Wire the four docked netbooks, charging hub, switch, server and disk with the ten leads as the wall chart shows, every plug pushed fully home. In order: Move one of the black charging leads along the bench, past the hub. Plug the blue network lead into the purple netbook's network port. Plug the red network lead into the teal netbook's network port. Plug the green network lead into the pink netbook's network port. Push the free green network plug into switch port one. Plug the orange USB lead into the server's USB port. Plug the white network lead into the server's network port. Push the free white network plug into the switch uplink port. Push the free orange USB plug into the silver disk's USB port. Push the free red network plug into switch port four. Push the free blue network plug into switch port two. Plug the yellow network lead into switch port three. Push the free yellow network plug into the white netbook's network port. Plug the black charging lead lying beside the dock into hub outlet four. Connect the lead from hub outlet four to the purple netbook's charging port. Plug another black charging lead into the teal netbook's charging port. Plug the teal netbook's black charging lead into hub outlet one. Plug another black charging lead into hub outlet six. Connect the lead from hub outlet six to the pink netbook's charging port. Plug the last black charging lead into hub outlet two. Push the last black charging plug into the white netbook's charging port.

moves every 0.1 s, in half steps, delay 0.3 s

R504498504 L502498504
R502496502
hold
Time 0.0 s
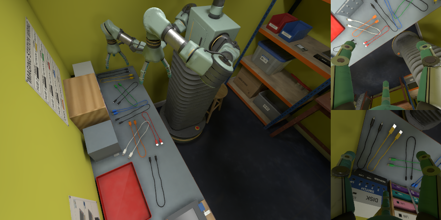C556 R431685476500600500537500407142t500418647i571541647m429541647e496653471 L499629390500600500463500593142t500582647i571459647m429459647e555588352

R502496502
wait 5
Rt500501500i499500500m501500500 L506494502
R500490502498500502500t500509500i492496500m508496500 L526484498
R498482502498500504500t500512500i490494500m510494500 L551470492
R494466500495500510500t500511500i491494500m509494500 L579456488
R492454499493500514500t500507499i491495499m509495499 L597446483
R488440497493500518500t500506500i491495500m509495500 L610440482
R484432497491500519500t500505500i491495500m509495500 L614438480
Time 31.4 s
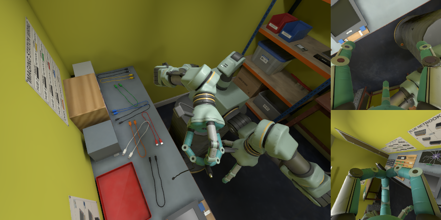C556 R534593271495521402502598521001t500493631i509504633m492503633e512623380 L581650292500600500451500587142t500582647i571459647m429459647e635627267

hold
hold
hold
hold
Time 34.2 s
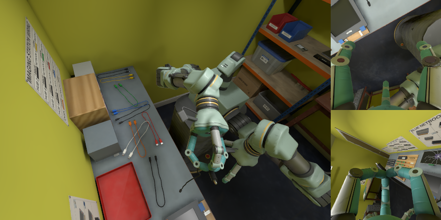C556 R535593269495520402502598520001t500493631i509504633m492503633e515623378 L581650292500600500451500587142t500582647i571459647m429459647e635627267

hold
hold
hold
hold
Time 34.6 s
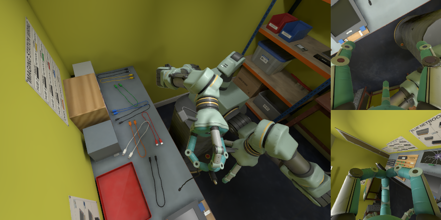C556 R535593269495520402502598520001t500492631i509504633m492503633e515623378 L581650292500600500451500587142t500582647i571459647m429459647e635627267

hold
hold
hold
hold
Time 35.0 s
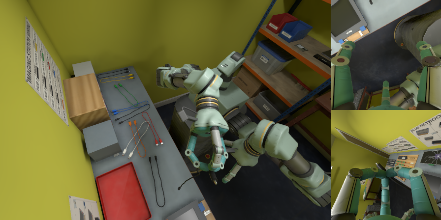C556 R535593269495520402502598520001t500492631i509504633m492503633e515623378 L581650292500600500451500587142t500582647i571459647m429459647e635627267

hold
hold
hold
hold
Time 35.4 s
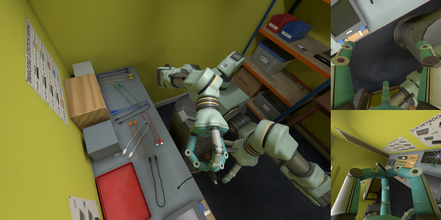C556 R535593269495520402502598520001t500492631i509504633m492503633e515623378 L581650292500600500451500587142t500582647i571459647m429459647e635627267

hold
hold
hold
hold
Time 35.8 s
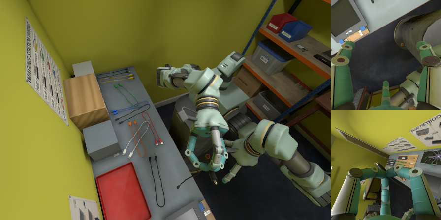C556 R535593269495520402502598520001t500492631i509504633m492503633e515623378 L581650292500600500451500587142t500582647i571459647m429459647e635627267

hold
hold
hold
hold
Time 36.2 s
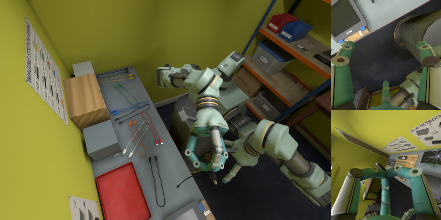C556 R535593269495520402502598520001t500492631i509504633m492503633e515623378 L581650292500600500451500587142t500582647i571459647m429459647e635627267

hold
hold
hold
hold
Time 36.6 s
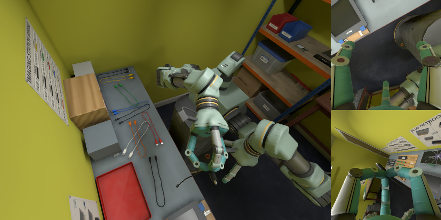C556 R535593269495520402502598520001t500492631i509504633m492503633e515623378 L581650292500600500451500587142t500582647i571459647m429459647e635627267

hold
hold
hold
hold
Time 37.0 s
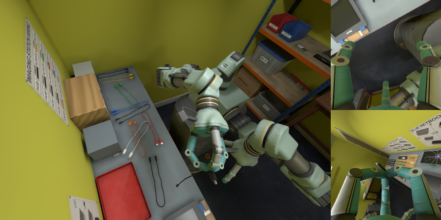C556 R535593269495520402502598520001t500492631i509504633m492503633e515623378 L581650292500600500451500587142t500582647i571459647m429459647e635627267

R499518512502498500500
R495542520504498500500
R488570533508496501500
R481588547510494501500
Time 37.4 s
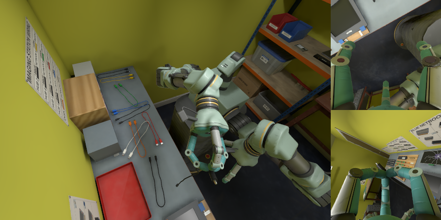C556 R535593269495520402502598520001t500492631i509504633m492503633e515623378 L581650292500600500451500587142t500582647i571459647m429459647e635627267

R474600560514492499500
R471604572516492499500t500503498i492497494m509496494
R468604580518490499500t500504498i491496494m509496493
R468604584520490501500t500505497i490496493m510495492
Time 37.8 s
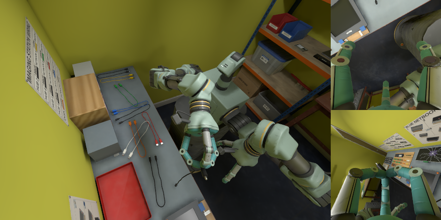C556 R534603273497524403501597524001t500492631i509504633m492503633e507628381 L581650292500600500451500587142t500582647i571459647m429459647e635627267

R466604586522488502500
R464604586522490502500
R464602586522488502500
R466602586524488502500
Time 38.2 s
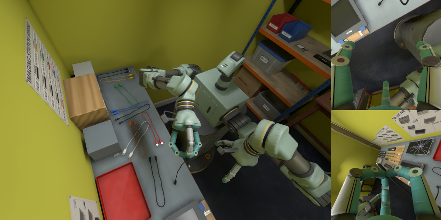C556 R528622287502534406499594534001t500493631i509504633m492503633e494637390 L581650292500600500451500587142t500582647i571459647m429459647e635627267

R466602586524488502500
R468602584524488502500
R474606580524488504500
R484608577526488504500
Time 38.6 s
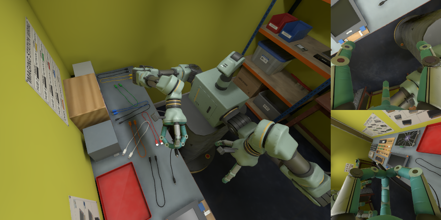C556 R522640300508545411496589545001t500493631i509504633m492503633e484646402 L581650292500600500451500587142t500582647i571459647m429459647e635627267

R507612567526488504500
R530614554524486504500
R552614534524486504500t500504498i491497494m509496493
R565612515524488504500t500503499i493497495m508497495
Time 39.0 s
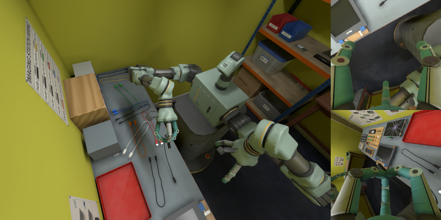C556 R518656312512555417492584554001t500493631i509504633m492503633e477654413 L581650292500600500451500587142t500582647i571459647m429459647e635627267

R571610491524488506500
R568610471522488506500
R561610454522488506500i492497495
R552610444520490505500
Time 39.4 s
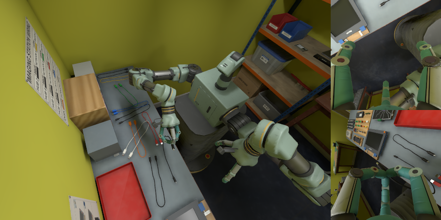C556 R526677318517567428485574565001t500493631i509504633m492503633e476661414 L581650292500600500451500587142t500582647i571459647m429459647e635627267

R547608435518490505500m508496494
R545608431518492505500t500503498m509496494
R543604429516492507500t500504497i491496493m510495493
R543602431514492507500t500505497i490496493m511495492
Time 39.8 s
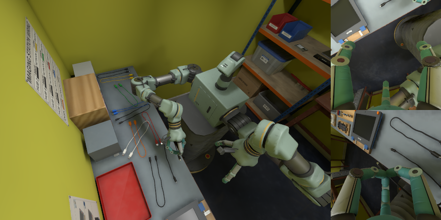C556 R536696311519576438479565573001t500493631i509504633m492504633e480666402 L581650292500600500451500587142t500582647i571459647m429459647e635627267

R541596437512492505500i489495492
R536586442508494505500
R530574452
R523562460502500502500
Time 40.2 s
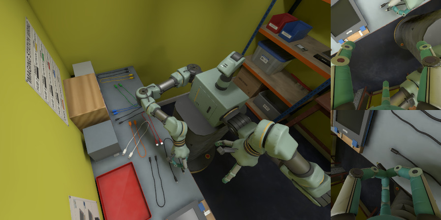C556 R543714299519582446473557577001t500493631i509504633m492503633e488673388 L581650292500600500451500587142t500582647i571459647m429459647e635627267

R518548469t500504497i491496493m510495493
R516536477t500503498i492497494m508496494
R509520487t500500499i496499496m505498496
R504510494t500494501i501502498m498502498
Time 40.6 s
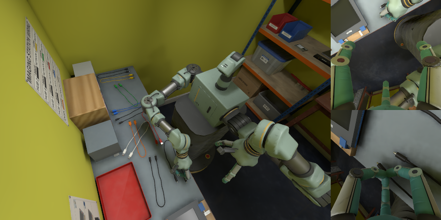C556 R548727291519584449471554579000t500493631i509504633m492504633e496679379 L581650292500600500451500587142t500582647i571459647m429459647e635627267

Rt500490502i505504499m493505499
Rt500491502i506505500m493505500
Rt500493501i506504501m493504501
Ri505504502m495504502
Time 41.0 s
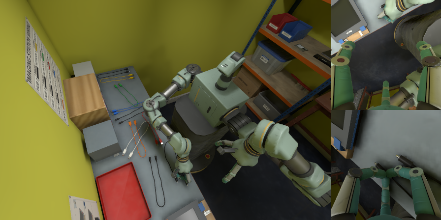C556 R549731288519584449471554579004t500490631i509505632m492504632e499682377 L581650292500600500451500587142t500582647i571459647m429459647e635627267

Rt500499500
Rt500501500i503503502m497503502
hold
Rm497503502
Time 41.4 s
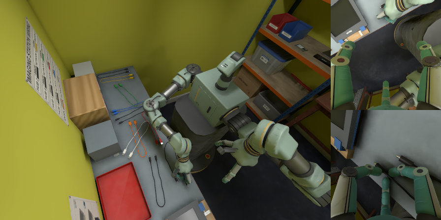C556 R549730288519584449471554579018t500482633i514508632m486508632e499682376 L581650292500600500451500587142t500582647i571459647m429459647e635627267

hold
hold
hold
R500468504
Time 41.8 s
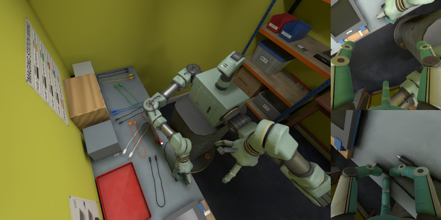C556 R549730288519584449471554579019t500483633i515508632m485508632e499682376 L581650292500600500451500587142t500582647i571459647m429459647e635627267

R498436506
R487396519502496504500m500501500
R473382540505494508500i499499499m502499499
R449398573509490513500i498498499m502498499
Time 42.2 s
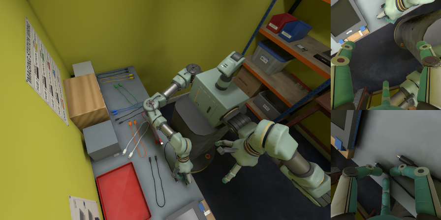C556 R549728288519584449471554579021t500483633i516510633m483510633e499682376 L581650292500600500451500587142t500582647i571459647m429459647e635627267

R429428601513490517500
R413462620515488519500
R406482630517488521500
R404494633517486521500
